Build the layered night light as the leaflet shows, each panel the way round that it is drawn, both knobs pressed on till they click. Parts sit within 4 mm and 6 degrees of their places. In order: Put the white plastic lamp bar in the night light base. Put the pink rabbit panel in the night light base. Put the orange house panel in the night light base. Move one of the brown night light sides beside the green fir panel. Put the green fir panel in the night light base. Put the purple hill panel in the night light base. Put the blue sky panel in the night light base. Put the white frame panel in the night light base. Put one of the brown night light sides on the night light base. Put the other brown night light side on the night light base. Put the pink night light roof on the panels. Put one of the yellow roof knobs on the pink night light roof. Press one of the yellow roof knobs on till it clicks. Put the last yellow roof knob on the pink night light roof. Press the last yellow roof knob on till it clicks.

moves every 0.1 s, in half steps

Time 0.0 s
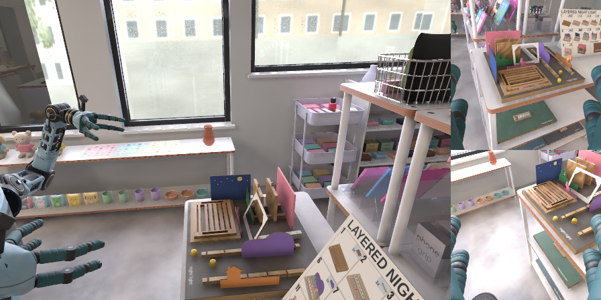C524 R426591346528533590594509467112t519434631i519566631m481566631r481434631e414648285 L395585486592520466468490406112t519566631i519434631m481434631r481566631e307641504

R498500500 L498498500
R498496500 L498496500
R498490498e500490500 L498490498e500492500
R498480498e500482500 L496480498e500482500
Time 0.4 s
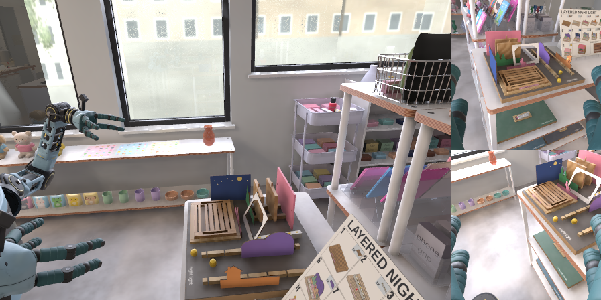C524 R426590346528533590594509467112t519434631i519566631m481566631r481434631e414647285 L396585486592520466468490406112t519566631i519434631m481434631r481566631e307640504

R496470498e500470502 L496468498e500470500
R496458500e500460502 L496458500e500460500
R498448500e500448500 L498448500e500448500
R498438500e500438496 L498438500e498438502
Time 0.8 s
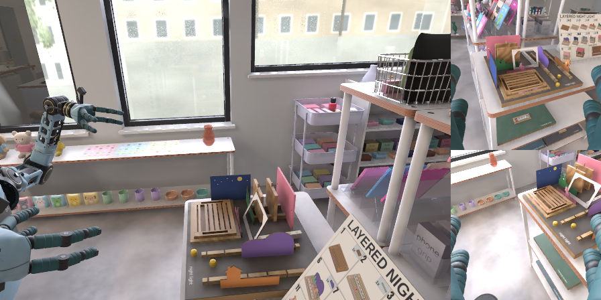C524 R426583346528533590594509467112t519434631i519566631m481566631r481434631e414641285 L395577486592520466468490406112t519566631i519434631m481434631r481566631e307634504

R498434498e501434494 L498434498e498434504
R498438498e500438496 L498438498e498438502
R498440498e500440498 L498440498e498440502
R498446500e500446500 L498446500e500446500
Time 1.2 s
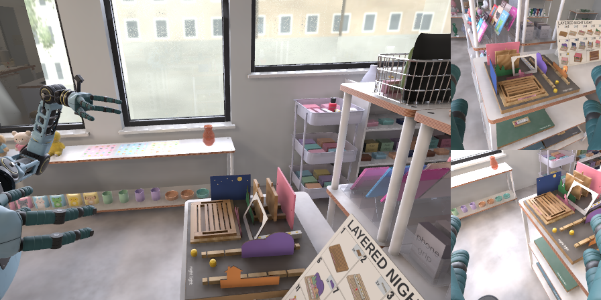C524 R426574345528534590594510467112t519434631i519566631m481566631r481434631e414630284 L395568486592520466468490406112t519566631i519434631m481434631r481566631e307624504

R498446500e500446500 L498444500e500446500
R496448500e500450502 L498448500e502450500
R496446498e500446500 L498446500e500448500
R496446498e500448500 L496446498e500448500
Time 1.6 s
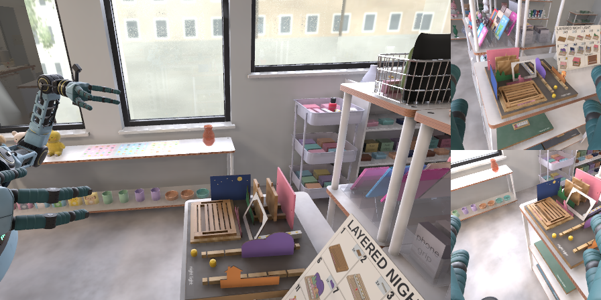C524 R426564346528534590594510467112t519434631i519566631m481566631r481434631e414622284 L396558486592520466468490406112t519566631i519434631m481434631r481566631e307615504

R498448498e500448500 L496446498e500448500
R498448500e500450502 L496448498e500450500
R498446500e500448500 L498446500e500448500
R498446500e500448500 L498446500e500448500
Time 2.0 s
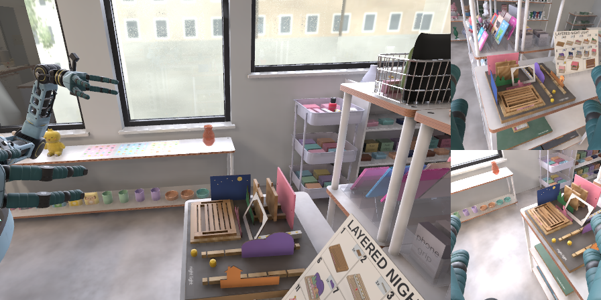C524 R426555346528533590594510467112t519434631i519566631m481566631r481434631e414613284 L395549486592520466468490406112t519566631i519434631m481434631r481566631e307606504

R496448498e500450500 L498448500e500450500
R496450498e500452502 L496450498e500452500
R496448498e500450500 L496448498e500450500
R498448500e500450502 L498448498e500450500
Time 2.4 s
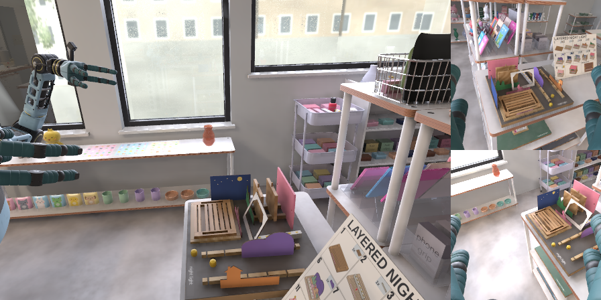C524 R426547345528533590594510467112t519434631i519566631m481566631r481434631e414605284 L395541486592520466468490406112t519566631i519434631m481434631r481566631e307598504

R498446500e500446500 L498444498e500446500
R498446500e500448500 L498446500e500448500
R496444498e500446500 L496444500e500446500
R496442498e500444500 L496444500e500444500
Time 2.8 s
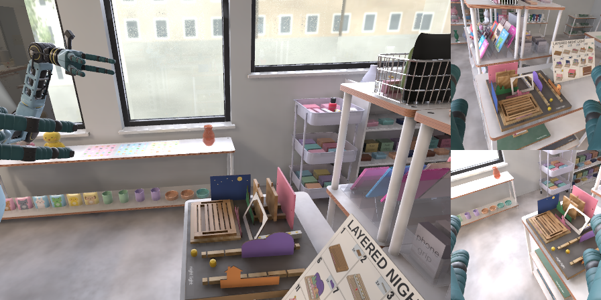C524 R426538346528533590594510467112t519434631i519566631m481566631r481434631e414596284 L396532486592520466468490406112t519566631i519434631m481434631r481566631e307589504

R496442498e500444500 L496442498e500444500
R498444500e500446500 L498444498e500446500
R498448500e500450502 L498448498e500448500
R498454500e500456504 L498454500e502456498
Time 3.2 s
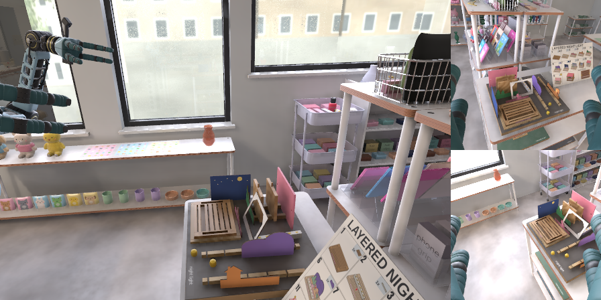C524 R426529346528533590594510467112t519434631i519566631m481566631r481434631e414586284 L396523486592520466468490406112t519566631i519434631m481434631r481566631e307580504

R496462498e499464506 L496462500e504466496
R496472498e499474506 L496472500e502476496
L496482498
hold
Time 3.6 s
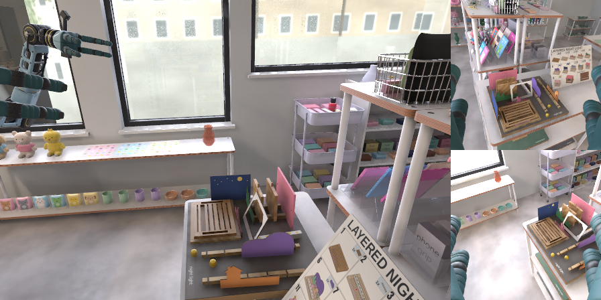C524 R426525346528533590594509467112t519434631i519566631m481566631r481434631e414582285 L395519486592520466468490406112t519566631i519434631m481434631r481566631e307575504

hold
hold
hold
B503503498
B510508493
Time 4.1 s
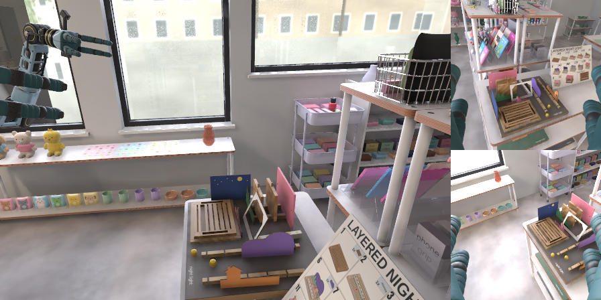C524 R426525345529533590594510467112t519434631i519566631m481566631r481434631e414581285 L396519486592520466468490406112t519566631i519434631m481434631r481566631e308575505

B518514487
B526520482
B533526478
B539530474
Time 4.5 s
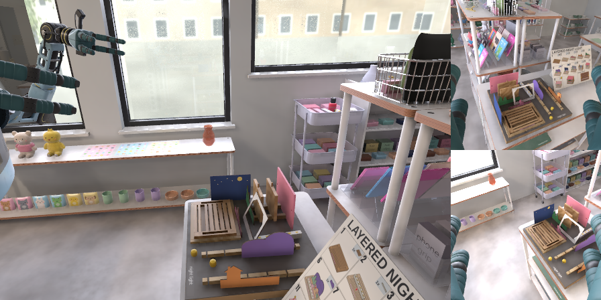C524 R430524352533533588592509462112t519434631i519566631m481566631r481434631e415581293 L406518494590520462463490408112t519566631i519434631m481434631r481566631e320575518

B545534470
B549537467
B552539465
B554540464
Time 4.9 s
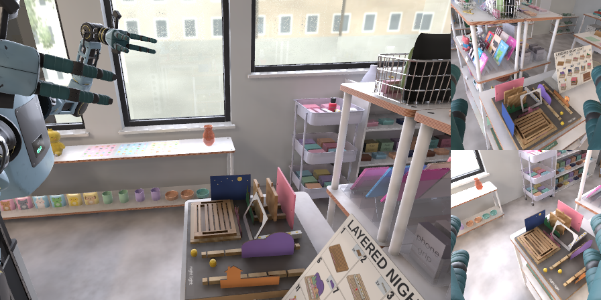C524 R439524367542533585588509453112t519434631i519566631m481566631r481434631e418581309 L429519510586520453454490412112t519566631i519434631m481434631r481566631e345574541

B555541464
B554541464
B552539464
B549537466
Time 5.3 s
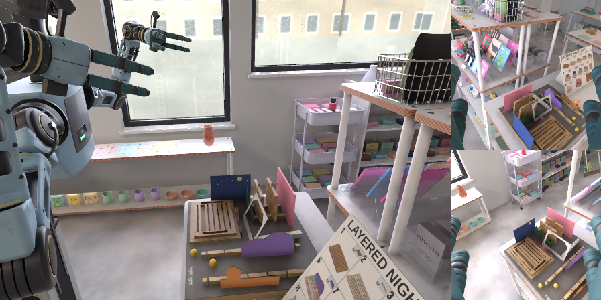C524 R450525380549534580583509445112t519434631i519566631m481566631r481434631e423581326 L454519524581520445446490417112t519566631i519434631m481434631r481566631e376574565

B545534470
B540531473
B534526477
B528521481
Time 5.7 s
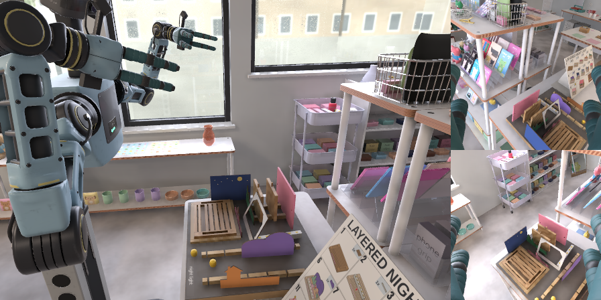C524 R461525392557534575577509437112t519434631i519566631m481566631r481434631e429581338 L479519534575520437438489422112t519566631i519434631m481434631r481566631e402574580

B520516486
B512510492
hold
hold
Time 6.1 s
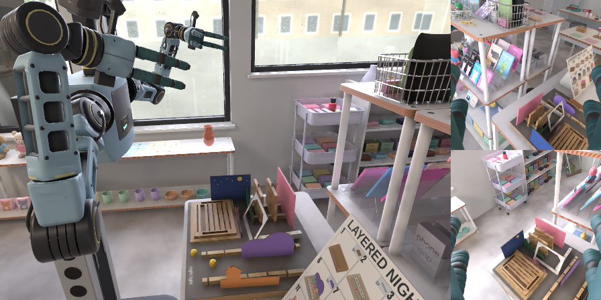C524 R465525395559534573575509435112t519434631i519566631m481566631r481434631e431581343 L487519537574520435436489424112t519566631i519434631m481434631r481566631e411575585

hold
hold
hold
hold
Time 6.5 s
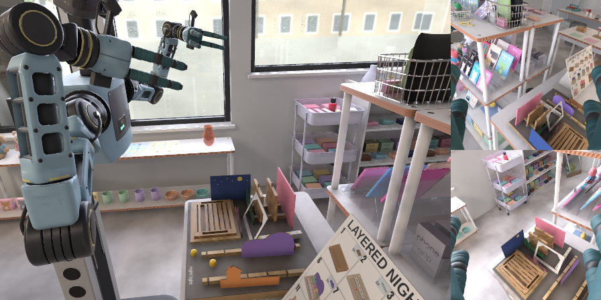C524 R464524394559533574576509435112t519434631i519566631m481566631r481434631e431581342 L486518536574520435436490424112t519566631i519434631m481434631r481566631e411574585

hold
hold
hold
hold
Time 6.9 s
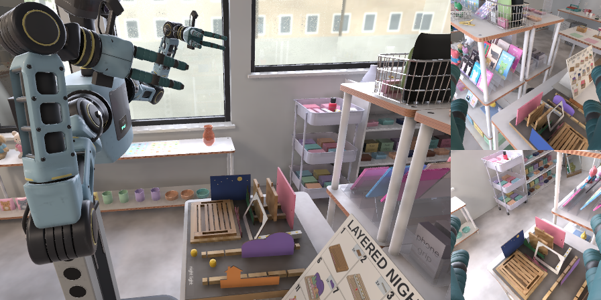C524 R464524394559533574576509435112t519434631i519566631m481566631r481434631e431581342 L486519536574520435436490424112t519566631i519434631m481434631r481566631e411574585

hold
hold
hold
hold
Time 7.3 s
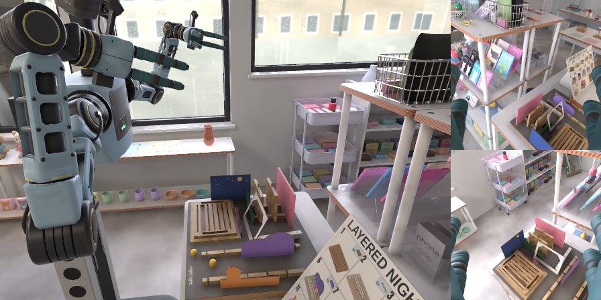C524 R464525394559533574576510435112t519434631i519566631m481566631r481434631e431581342 L486519536574520435436490424112t519566631i519434631m481434631r481566631e411574585

Re523502508
Re545502516
Re560500524
Re566498528
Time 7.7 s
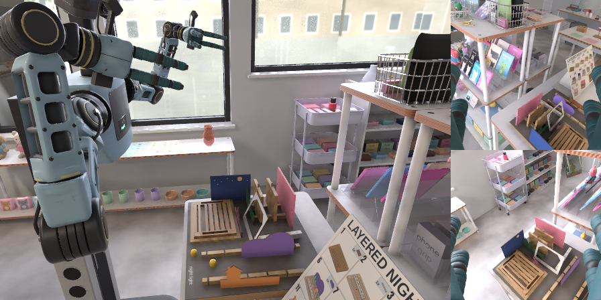C524 R464525394559533574576510435112t519434631i519566631m481566631r481434631e436582344 L486519536574520435436490424112t519566631i519434631m481434631r481566631e411574585

Rt500501500i500499500m500499500r500501500e569494533
R504500502498500502500t500512500i500488500m500488500r500512500
R514504505497500506500e514496505
R529510509495502510500t500511500i500489500m500489500r500511500e483498488
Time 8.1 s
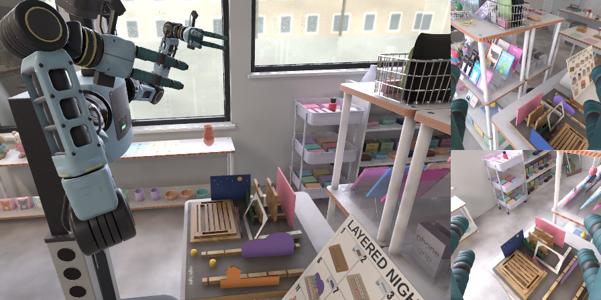C524 R465525395559535573575510435097t519444632i519557632m481557632r481443632e444581348 L486519536574520435436490424112t519566631i519434631m481434631r481566631e411574585

R543518512493504513500t500511499i500490499m500490499r500510499e464498478
R563530518490504519500t500511500i500489500m500489500r500511500e454492473
R582544526488506525500t500511500i500489500m500489500r500511500e455482472
R599556532485508531500t500512500i500489500m500489500r500511500e464468472
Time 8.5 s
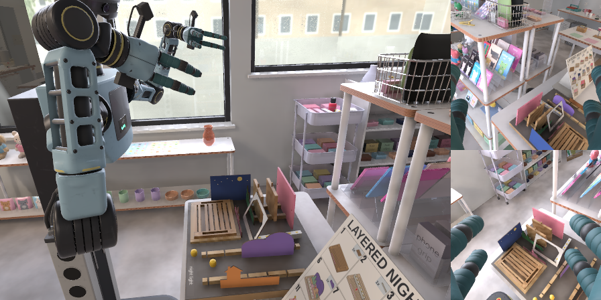C524 R473528397556542571573514434076t519455631i519547631m481547631r481453631e438579344 L486519536574520435436490424112t519566631i519434631m481434631r481566631e411574585

R609568535481510534500t500512500i500489500m500489500r500511500
R611576537478512536500t500512500i500489500m500489500r500511500
R605580536479514534500t500512500i500488500m500488500r500512500e479406470
R595582533481514532500t500512500i500488500m500488500r500512500e492404479
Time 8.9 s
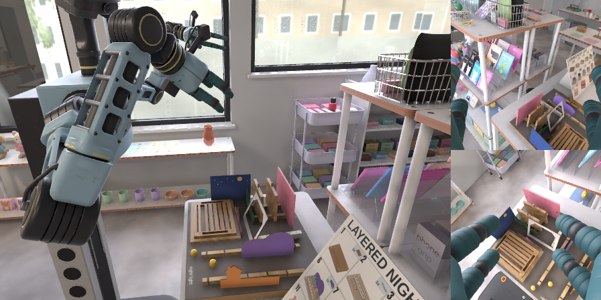C524 R493541404547563561566521428045t519471631i519533632m481533632r481467632e433568339 L486519536574520435436490424112t519566631i519434631m481434631r481566631e411574585

R586580524481516528500t500505500i500488500m500488500r500512500e528442501
R578576522483516527500t500504500i500494500m500494500r500506500e566490524
R578580526481516528500i500498499m500498499r500502499
R581592534477516530500t500507498i500492497m500492497r500508497
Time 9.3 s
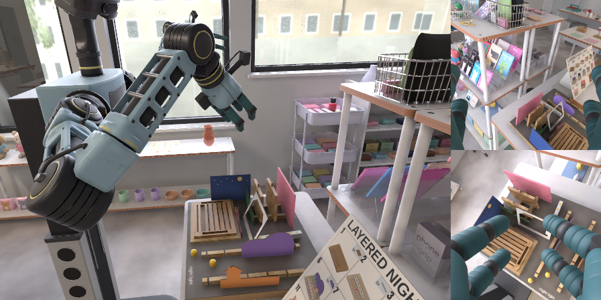C524 R507555407540576551556524421028t519479631i519523631m481523631r481477631e442563341 L486519536574520435436490424112t519566631i519434631m481434631r481566631e411574585

R581604540475518532500t500501500i500498500m500498500r500502500
R578612542473520532500
R571618539471520531500i500501501m500501501r500499501
R565624536471520531500
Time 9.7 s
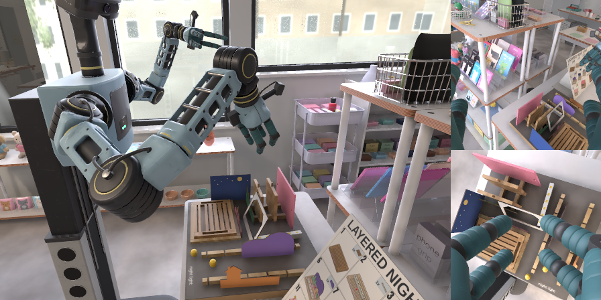C524 R519571413529588538545523413024t519480631i519521631m481521631r481479631e457567352 L486519536574520435436490424112t519566631i519434631m481434631r481566631e411574585

R557630536471520529500
R551634533471518525500
R541638530474518524500
R536640528476516520500
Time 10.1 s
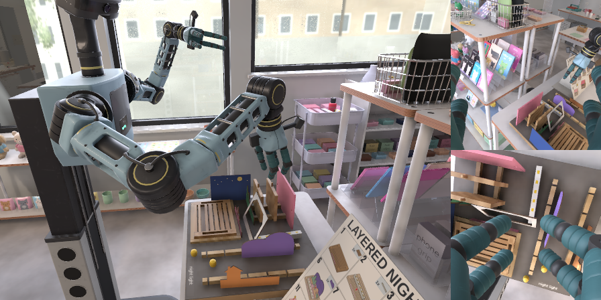C524 R530595418514597519530514406025t519480631i519521631m481521631r481479631e466571364 L486519536574520435436490424112t519566631i519434631m481434631r481566631e411574585

R528642525478516518500
R524644520478514516500
R518644518481512512500
R513646515483510510500
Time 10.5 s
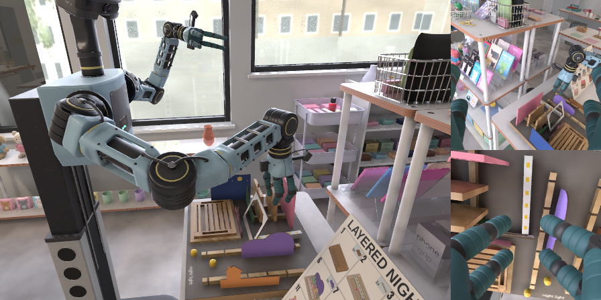C524 R535619422504600507521506402025t519480631i519521631m481521631r481479631e471577374 L486519536574520435436490424112t519566631i519434631m481434631r481566631e411574585

R509642511487508507500
R505634507491506505500
R502614504
R498588502498502500500
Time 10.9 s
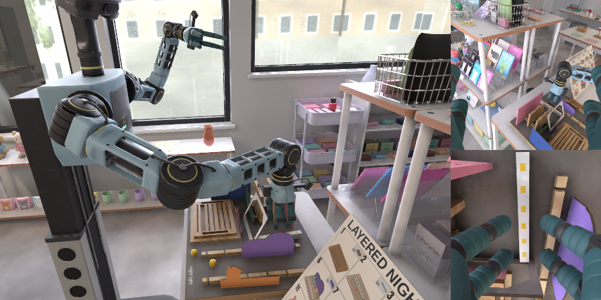C524 R536641424499600500517501402025t519480631i519521631m481521631r481479631e472583382 L486519537574520435436490424112t519566631i519434631m481434631r481566631e411574585

R498558500
hold
hold
hold
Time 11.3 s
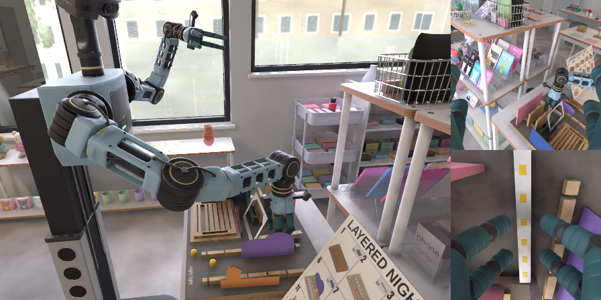C524 R536649424499600500517500401025t519480631i519521631m481521631r481479631e471585384 L486519536574520435436490424112t519566631i519434631m481434631r481566631e411575585

hold
R498500498
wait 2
R498506500
R500512500500500498500
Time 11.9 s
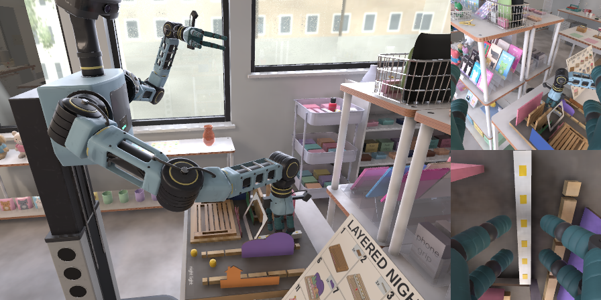C524 R536649424500600500517500401025t519480631i519521631m481521631r481479631e471585384 L486519536574520435436490424112t519566631i519434631m481434631r481566631e411575585

R500518500
R500518500
R500514500
hold
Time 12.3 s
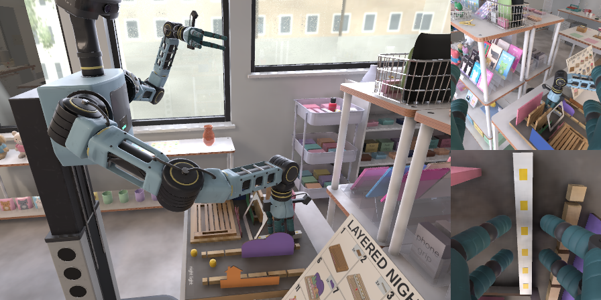C524 R537652424500600500517500401025t519480631i519521631m481521631r481479631e471586385 L486519536574520435436490424112t519566631i519434631m481434631r481566631e411575585

hold
Rt500506500i500493500m500493500r500507500
Ri500490500m500490500r500510500
Rt500506500i500495500m500495500r500505500
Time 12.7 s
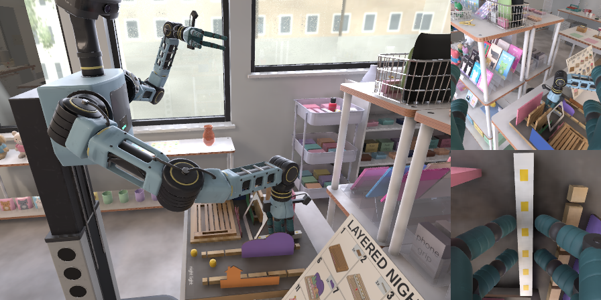C524 R537652424500600500517500401016t519484631i519516631m481516631r481484631e471586386 L486519536574520435436490424112t519566631i519434631m481434631r481566631e411575585

Rt500506500i500495500m500495500r500505500
Rt500503499i500496498m500496498r500505498
Rt500506497i500489495m500489495r500511495
Rt500509495i500484492m500484492r500516492
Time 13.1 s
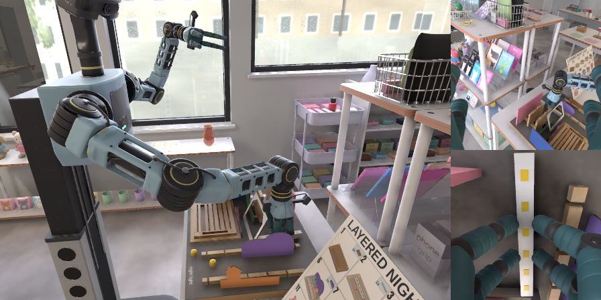C524 R537652424500600500517500401010t519487631i519513631m481513631r481487631e471586386 L486519537574520435436490424112t519566631i519434631m481434631r481566631e411575585

Ri500485493r500515493
R496496498
R496488498m500486494
R496480498
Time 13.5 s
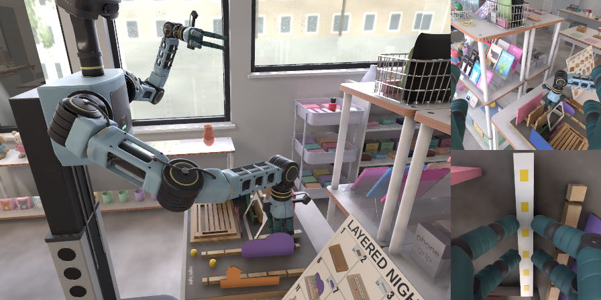C524 R537652424500600500517500401009t519487630i519512630m481512630r481488630e471586385 L486519537574520435436490424112t519566631i519434631m481434631r481566631e411575585

R498468498
R498458498
R498444498e504490496
R498434498e505486494
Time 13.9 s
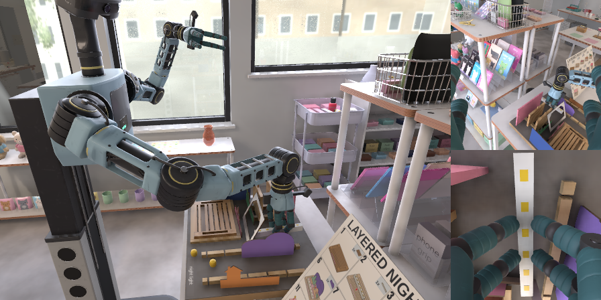C524 R537646424501600500517500401009t519487630i519512630m481512630r481488630e471584383 L486519536574520435436490424112t519566631i519434631m481434631r481566631e411575585

R498428500
R498424500
R496424498
R498426498
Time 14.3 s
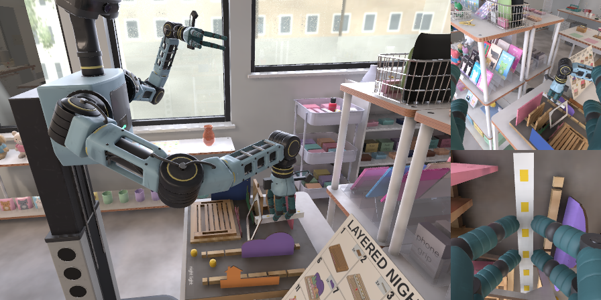C524 R537632424501600500517500401009t519487630i519512630m481512630r481488630e472581382 L486519537574520435436490424112t519566631i519434631m481434631r481566631e411575585

R496436498
R498450498
R498470500
R498484500
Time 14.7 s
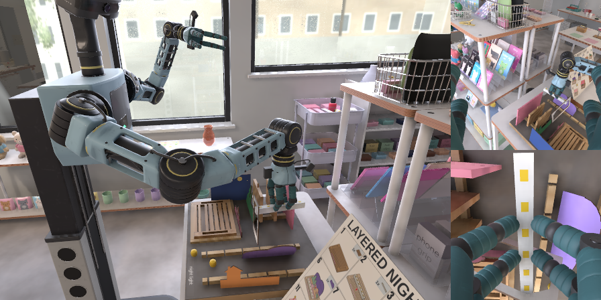C524 R537625424501600500517500401009t519487630i519512630m481512630r481488630e473578381 L486519536574520435436490424112t519566631i519434631m481434631r481566631e411575585

hold
hold
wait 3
R496498496
R494498495
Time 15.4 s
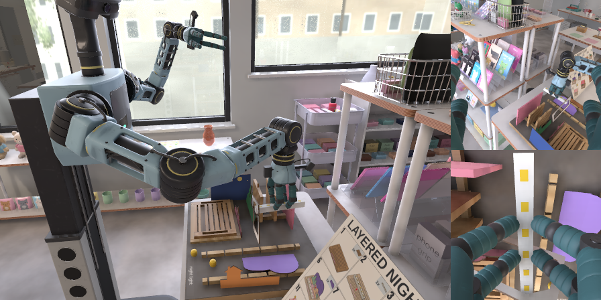C524 R537624424500600500517500401009t519487630i519512630m481512630r481488630e473577381 L486519536574520435436490424112t519566631i519434631m481434631r481566631e411575585

hold
hold
hold
R498496498
R496486500500498500500
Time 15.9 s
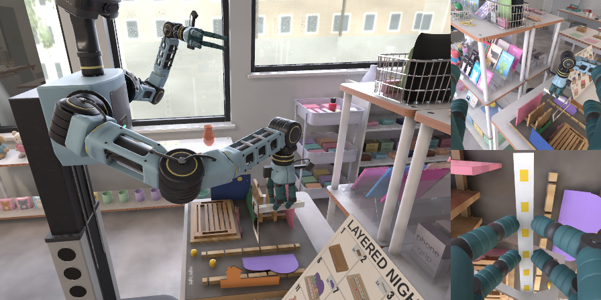C524 R536624424500600500517500401009t519487630i519512630m481512630r481488630e473577380 L486519536574520435436490424112t519566631i519434631m481434631r481566631e411575585

R492474501500496500500
R482462504500488500500
R467456511500478500500
R444456521500462500500
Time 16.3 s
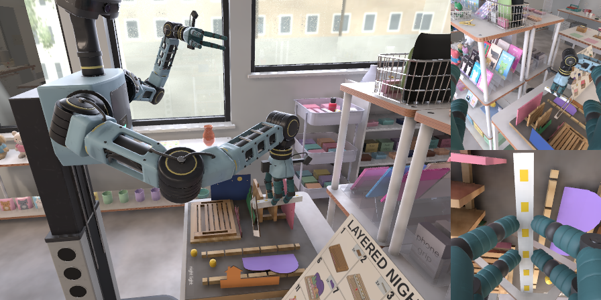C524 R534619425501600500523500403009t519487630i519512630m481512630r481488630e473576379 L486519536574520435436490424112t519566631i519434631m481434631r481566631e411575585

R423462531502446502500
R404474537502432502500e489490467
R393486542502424502500
R389500542500422502500
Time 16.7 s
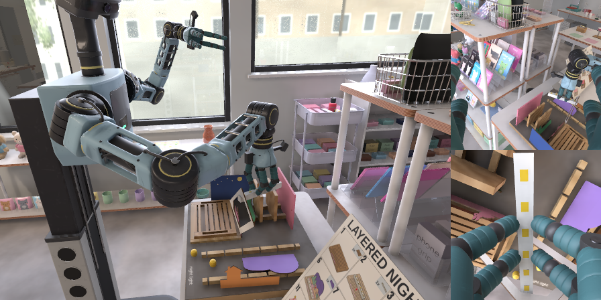C524 R523614430501600500549500413009t519487630i519512630m481512630r481488630e471575373 L486519536574520435436490424112t519566631i519434631m481434631r481566631e411575585

R387512543500420504500e490494477
R387524543502420504500e493496485
R385534545501420506500
R385546545502420504500
